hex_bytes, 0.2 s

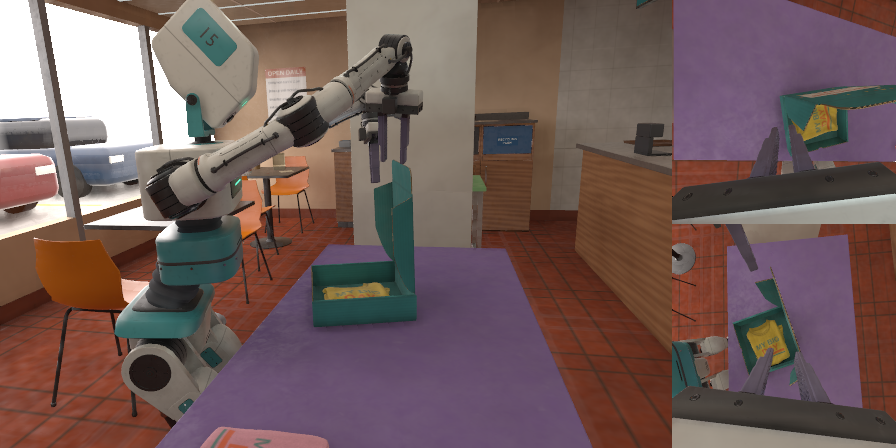R 141 114 1172, 1 96 27, 91 10 -40, 39. L 115 205 1436, 1 98 -20, 7 -21 -98, 19. Base. Camera 529, -1 23 97, 100 4 0

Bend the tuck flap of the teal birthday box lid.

8B27F481982A84D686B198027E08587DB7FD800E08800800800
